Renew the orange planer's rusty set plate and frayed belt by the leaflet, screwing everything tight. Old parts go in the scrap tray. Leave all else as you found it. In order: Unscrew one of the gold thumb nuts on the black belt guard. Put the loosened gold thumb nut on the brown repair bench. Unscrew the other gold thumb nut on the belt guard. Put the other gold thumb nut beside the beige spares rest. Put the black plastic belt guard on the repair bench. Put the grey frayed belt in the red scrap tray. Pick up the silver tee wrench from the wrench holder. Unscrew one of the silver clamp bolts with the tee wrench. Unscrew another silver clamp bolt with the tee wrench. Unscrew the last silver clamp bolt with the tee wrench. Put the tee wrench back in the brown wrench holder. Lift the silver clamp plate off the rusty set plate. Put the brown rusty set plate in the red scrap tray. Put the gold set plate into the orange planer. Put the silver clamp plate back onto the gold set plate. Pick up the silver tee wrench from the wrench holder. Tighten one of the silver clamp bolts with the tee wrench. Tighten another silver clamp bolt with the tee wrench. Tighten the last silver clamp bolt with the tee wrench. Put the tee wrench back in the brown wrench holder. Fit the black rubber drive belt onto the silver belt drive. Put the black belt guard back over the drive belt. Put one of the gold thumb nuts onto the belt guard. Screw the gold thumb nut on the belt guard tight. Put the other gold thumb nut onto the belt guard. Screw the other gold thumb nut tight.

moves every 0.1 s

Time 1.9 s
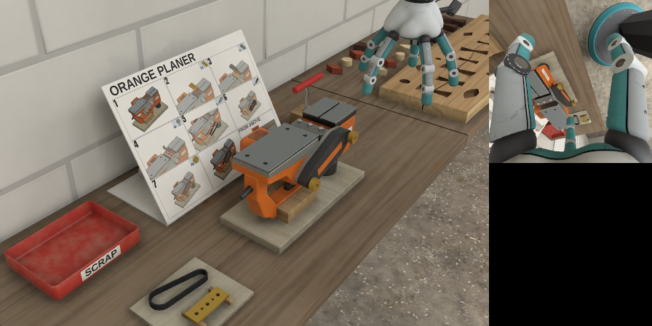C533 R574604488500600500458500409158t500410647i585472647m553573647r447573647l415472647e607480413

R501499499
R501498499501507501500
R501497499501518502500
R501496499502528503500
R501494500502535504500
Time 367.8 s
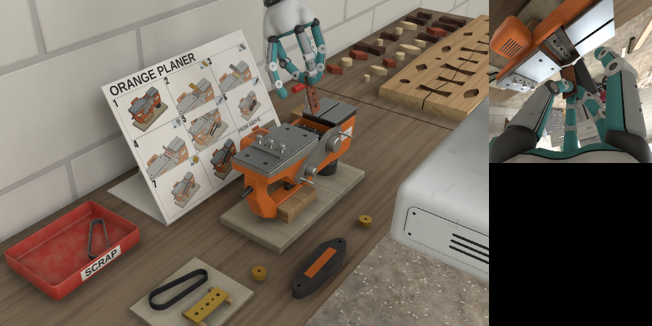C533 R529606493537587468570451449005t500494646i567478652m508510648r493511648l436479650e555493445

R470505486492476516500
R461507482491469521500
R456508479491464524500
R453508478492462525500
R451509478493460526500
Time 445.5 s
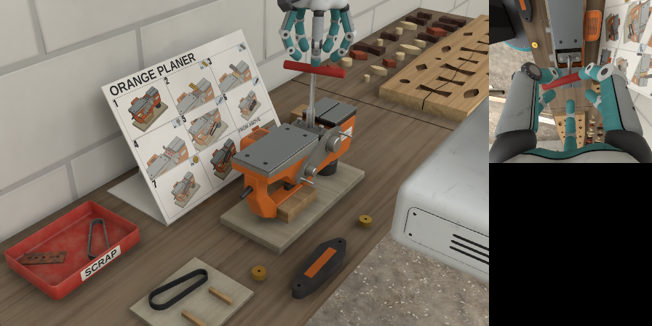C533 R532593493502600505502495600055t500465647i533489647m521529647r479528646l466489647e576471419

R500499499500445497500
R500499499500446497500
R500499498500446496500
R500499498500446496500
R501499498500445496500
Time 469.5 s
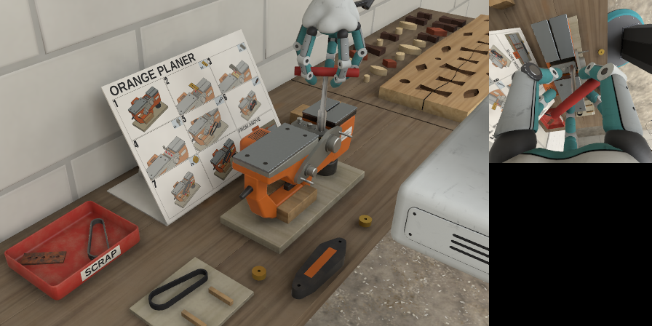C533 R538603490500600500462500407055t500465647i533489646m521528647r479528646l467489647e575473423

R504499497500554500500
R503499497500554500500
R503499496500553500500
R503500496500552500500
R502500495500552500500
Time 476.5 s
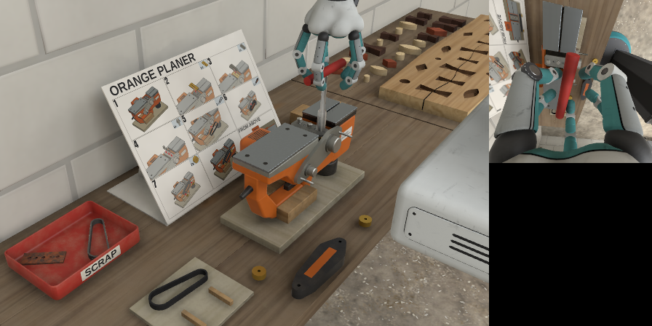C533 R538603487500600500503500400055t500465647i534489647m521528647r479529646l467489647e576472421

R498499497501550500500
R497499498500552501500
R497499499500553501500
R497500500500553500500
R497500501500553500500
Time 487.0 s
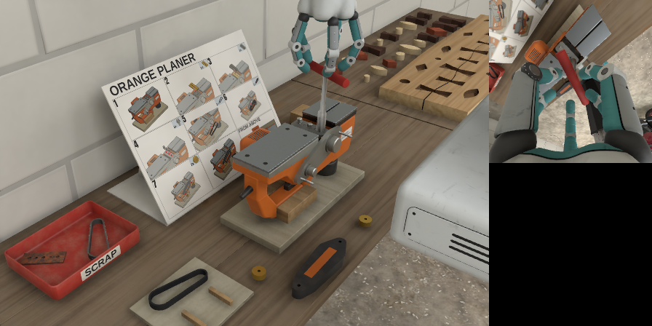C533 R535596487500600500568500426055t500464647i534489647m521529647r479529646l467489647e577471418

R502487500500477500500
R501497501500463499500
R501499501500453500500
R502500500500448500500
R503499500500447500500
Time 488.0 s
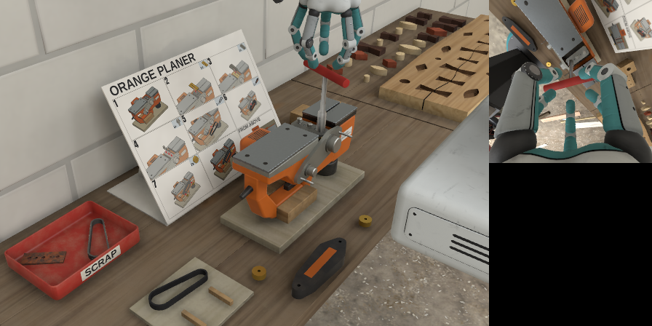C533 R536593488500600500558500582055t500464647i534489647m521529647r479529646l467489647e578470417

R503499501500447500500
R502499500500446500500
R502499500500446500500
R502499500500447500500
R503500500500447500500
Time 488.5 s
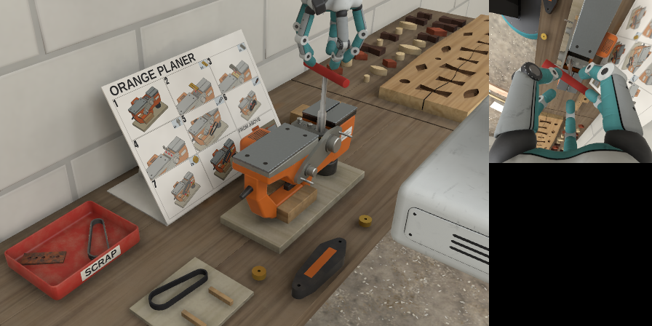C533 R536593488500600500463500593055t500464647i534489647m521529647r479529646l467489647e578470417

R503500500500447500500
R502499501500447500500
R502499501500446500500
R503499500500446500500
R503499500500447500500
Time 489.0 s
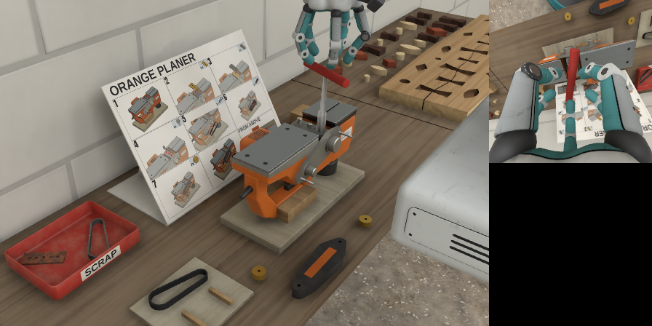C533 R537593489500600500402500520055t500464647i534489647m521529647r479529646l467489647e578470417

R502499500501447500500
R502500500501447500500
R502499500500446500500
R502499500500446500500
R502499501500447500500
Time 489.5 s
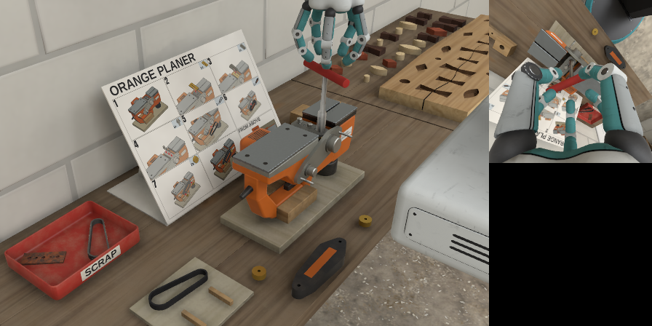C533 R538593489500600500423500436055t500464647i534489647m521529647r479529646l467489647e579470417

R503499500500447500500
R503499500500447500500
R502500500500446500500
R502500500500446500500
R502503500500457500500
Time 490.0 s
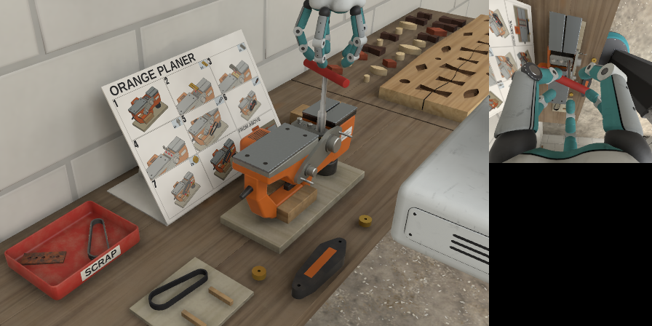C533 R538593489500600500519500402055t500464647i534489647m521529647r479529646l467489647e579470417

R502510500500478500500
R501518500500493500500
R501524500
R501522499501509501500
R502512498501527501500
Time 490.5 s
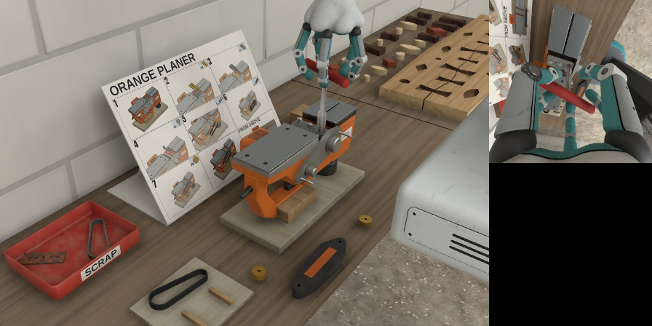C533 R539603489500600500521500402055t500464647i534489647m521529647r479529646l467489647e576473422

R502502496500542500500
R502499495500549500500
R501499495500551500500
R500499496500551500500
R500499496500551500500
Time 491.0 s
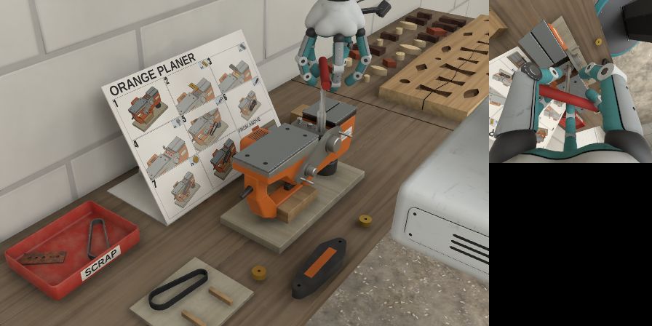C533 R539603487500600500436500423055t500464647i534489647m521528647r479529646l467489647e576472422

R499500496500552500500
R498500497500552500500
R498499498500552500500
R498499498500552500500
R497499498500552501500
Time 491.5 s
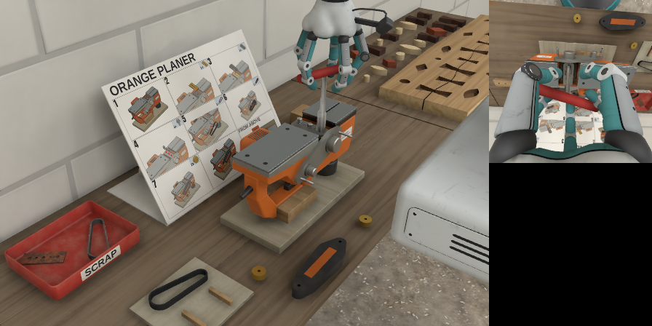C533 R537603486500600500400500499055t500464647i534489647m521528647r479529646l467489647e576472421

R497500499500552501500
R497499500500552500500
R497499501500551500500
R498499502500551500500
R499500502500552501500
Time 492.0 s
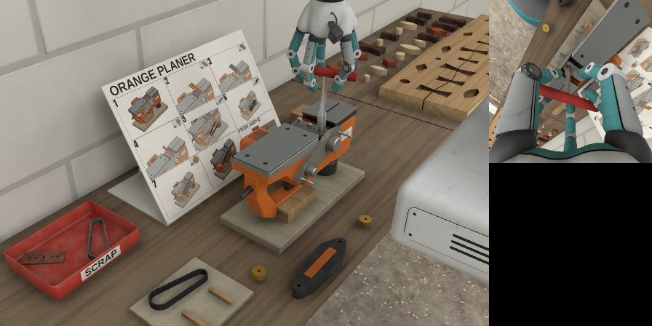C533 R535603487500600500450500586055t500464647i534489647m521528647r479529646l467489647e575472422

R499499502500552501500
R499499503500549500500
R500499503500544500500
R501500501500527500500
R501499500500510500500
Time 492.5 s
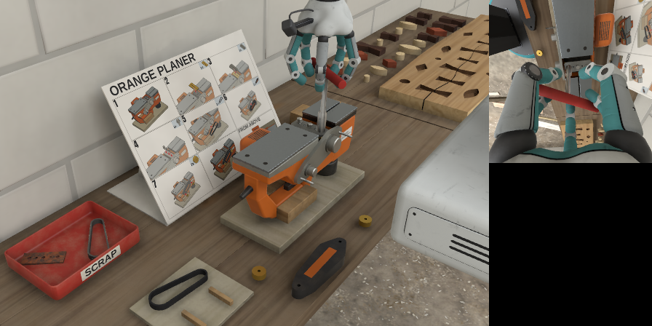C533 R535603488500600500517500599055t500464647i534489647m521528647r479529646l467489647e574473423

hold
hold
hold
hold
R502481500
R502465500500498501500
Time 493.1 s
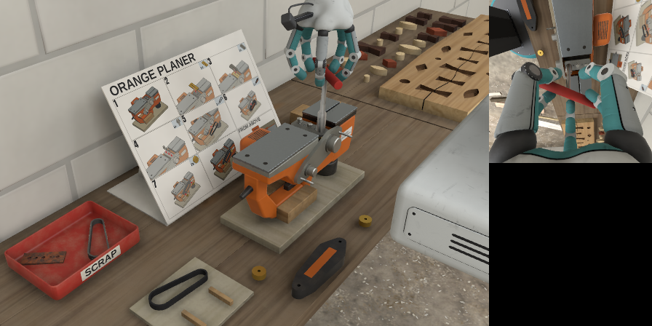C533 R534598488500600500518500598055t500465647i534489647m521529647r479529646l467489647e575472421

R502470499500490501500
R503487499499481501500
R503497501499468502500
R505499502500458503500
R506500501501454503500
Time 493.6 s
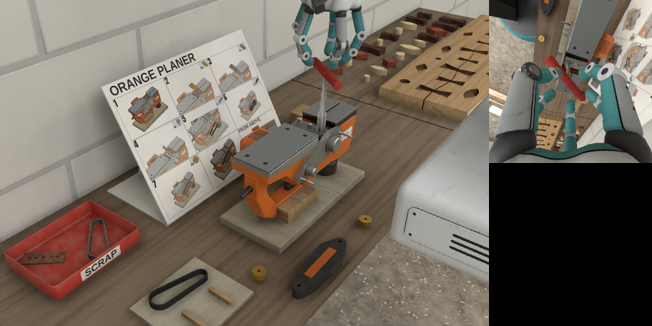C533 R536593488497600499466500594055t500464647i534489647m521529647r479529646l467489647e578470417

R506500500501453503500
R505500500501453503500
R505499501502453503500
R506500501503453504500
R505500501503454504500
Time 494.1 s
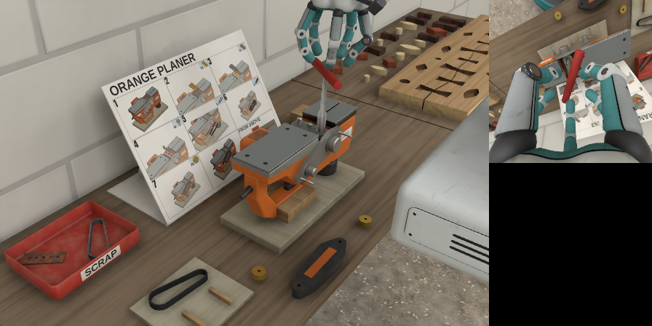C533 R538593489492600497406493534055t500464647i534489647m521529647r479529646l467489647e580470417

R505499501503454504500
R505499501504453504500
R505501500504456504500
R503510499503472502500
R500521499
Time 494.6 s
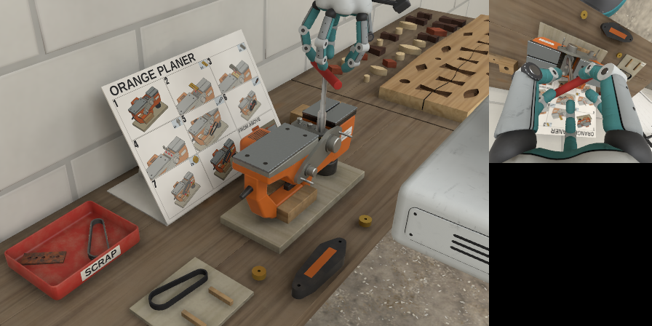C533 R540596489488599496406488468055t500464647i534489647m521529647r479529646l467489647e581470418

R497530498
R495533498500500500500
R495530498
R496523498
R499512498
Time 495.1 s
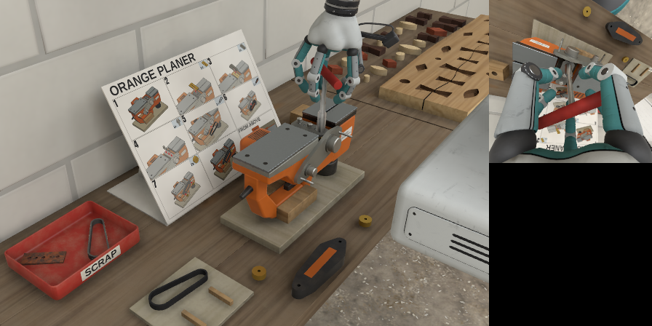C533 R537611488489599496406488467055t500464647i534489647m521529647r479529646l467489647e575475427

R501503499
hold
hold
Rt500502500i499501500m498498500r501499500l503501500
Rt500505500i496502500m496496500r503496500l506502500
Rt500505500m496496500
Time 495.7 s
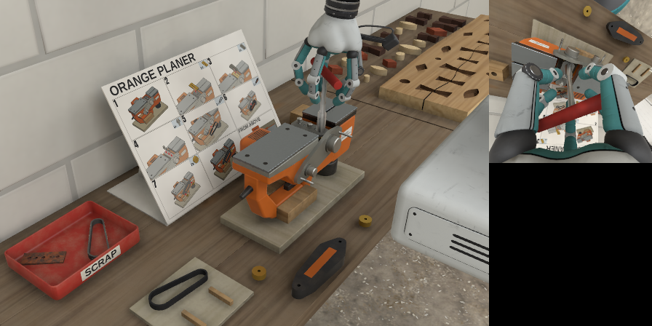C533 R537611488489599496406488467051t500467647i533490647m520527647r480527646l469490647e575475428

Rt500505500i495501500m497495500r503496500l506502500
Rt500505500i495501500m497495500r503496500l506502500
Rt500505500i495501500m497495500r503496500l506502500
Rt500505500i495502500m496495500r503496500l506502500
Rt500505500i495502500m496495499r503496500l506502499
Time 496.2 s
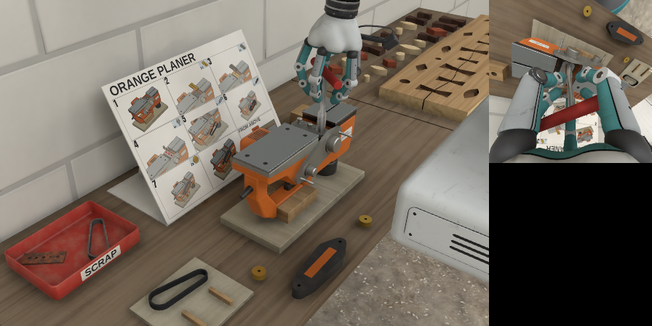C533 R537611488489599496406488467035t500475647i525491647m515520647r484521647l477492647e575475428

Rt500505500i495502500m496495499r503496500l506502499
Rt500505500i495502500m497495500r503496500l506502500
Rt500505500i495502500m497496500r503496500l505502500
Rt500505500i495502500m497496500r503496500l505502500
Rt500505500i495502500m497496500r503496500l506502500
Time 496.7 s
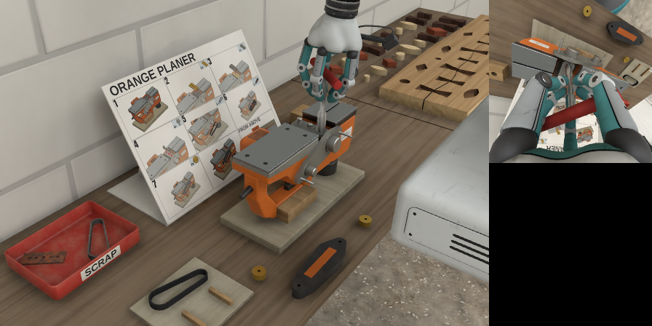C533 R537611488489599496406488467020t500482647i518494647m510514647r488516647l485495647e575475428

Rt500505500i495502500m497496500r503496500l505502500
Rt500505500i494502500m497496500r503495500l506502500
Rt500506500i494502500m496495500r503495500l506502500
Rt500506499i494502499m499499499r504495499l504501500
Rt500507499i493502499r504495499l501500498
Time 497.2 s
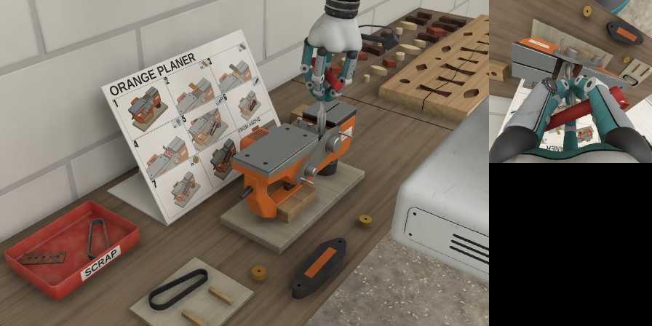C533 R537611488489599496406488467009t500489648i512497648m508510648r492511648l490497649e575475428

Rt500501499i496501500r504494499
Rt500508495i488503493m491487493r507489493l515505492
Rt500516489i478507483m485478484r514480483l527508483
Rt500522484i471510475m481474477r519474474l534511475
Rr518476476
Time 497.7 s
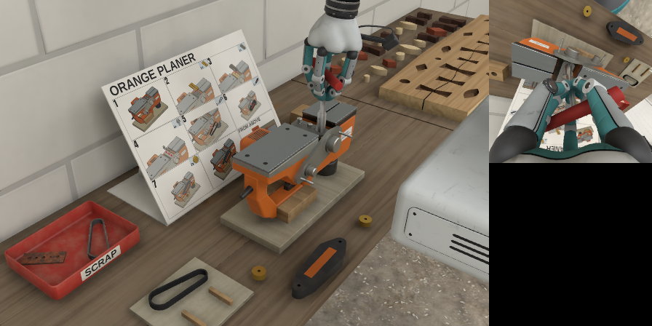C533 R537611488489599496406488467004t500491646i509496647m507509647r494509647l492497648e575475428

Rt500521486i472511476
Rt500520486
hold
hold
R501499499500507500500
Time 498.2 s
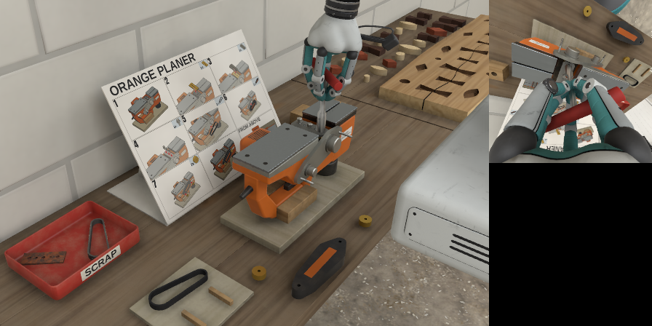C533 R537611488489599496406488467004t500492646i509497647m507509647r494509647l492498648e575475428

R501499499500515500500
R501499499500518500500
R501499499500518501500
R501499499500520501500
R501499499500522500500
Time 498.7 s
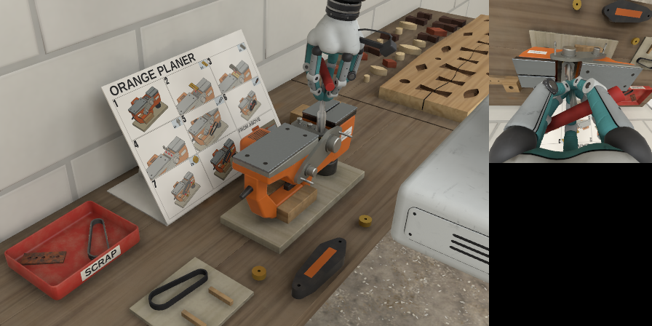C533 R537612488488599500401488494004t500492646i509497647m507509647r494509647l492498648e576474426

R500499499500523500500t500519487i472512477m480476477r517475476l532510474
R500499498500523500500
R501499498500523500500
R501499499499524500500
R500499499500524501500
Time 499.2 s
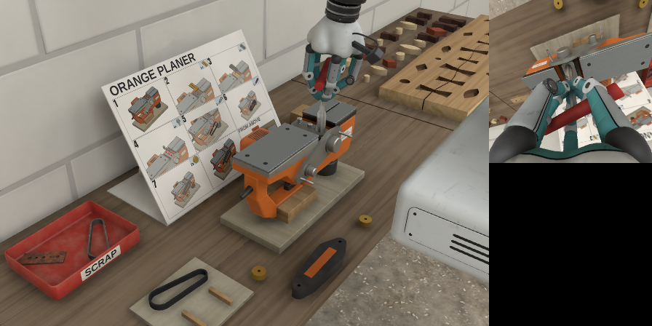C533 R537612488489599505409488540004t500492646i509496647m508508647r495509647l492499648e576473425

R500499499500523501500m479477477r516475476l533508473
R501499499500523500500t501519487i473513476
R501499499500524500500
R501499499500524500500
R500499499500524500500i473514477m478478477r515474476
